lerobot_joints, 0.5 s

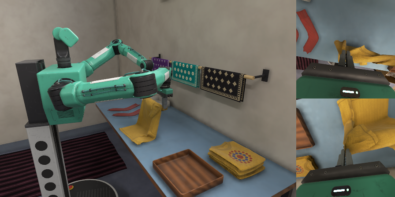R joints 102 30 -99 93 -79 86 -132, 611 -110 215, -1 1 -100, -25 97 1, 3. L joints 121 29 -120 105 114 -71 80, 555 117 229, -1 -1 -100, 28 -96 0, 3. Torso joints 614. Base. Camera 278 -1190 637, 20 93 -31, 98 -22 -3
{"right_j1.pos": 102.2, "right_j2.pos": 29.5, "right_j3.pos": -99.1, "right_j4.pos": 93.4, "right_j5.pos": -79.2, "right_j6.pos": 86.2, "right_j7.pos": -131.8, "right_grip.pos": 3, "left_j1.pos": 121.3, "left_j2.pos": 29.0, "left_j3.pos": -120.3, "left_j4.pos": 104.6, "left_j5.pos": 114.4, "left_j6.pos": -71.0, "left_j7.pos": 80.2, "left_grip.pos": 3, "t1.pos": 613.7, "forward.pos": 0.0, "left.pos": 0.0, "turn_left.pos": 0.0}

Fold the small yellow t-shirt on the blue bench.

{"right_j1.pos": 95.6, "right_j2.pos": 23.0, "right_j3.pos": -100.9, "right_j4.pos": 79.7, "right_j5.pos": -83.0, "right_j6.pos": 81.7, "right_j7.pos": -138.8, "right_grip.pos": 0, "left_j1.pos": 113.2, "left_j2.pos": 26.5, "left_j3.pos": -124.0, "left_j4.pos": 93.8, "left_j5.pos": 111.0, "left_j6.pos": -66.7, "left_j7.pos": 76.8, "left_grip.pos": 0, "t1.pos": 614.3, "forward.pos": 0.0, "left.pos": 0.0, "turn_left.pos": 0.0}
